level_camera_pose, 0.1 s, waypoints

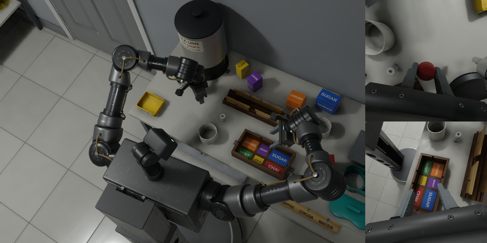R 79 1621 731, -53 85 5, 9 0 100, 50. L -217 1690 990, -1 100 0, -35 0 94, 36. Base. Camera 2540, -15 88 45, 99 17 0
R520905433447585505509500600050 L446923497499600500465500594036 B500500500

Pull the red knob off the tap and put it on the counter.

R520905432447585505510500600050 L447936496500600500444500583001
